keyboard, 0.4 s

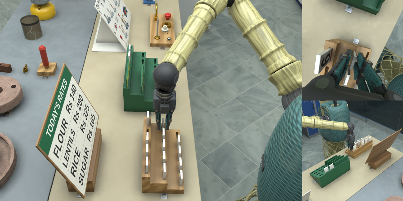R 64 923 866, 1 100 0, 100 -1 0, 18. Camera 1027, 1 68 73, 100 -2 0

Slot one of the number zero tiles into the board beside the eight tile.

> f1 x18
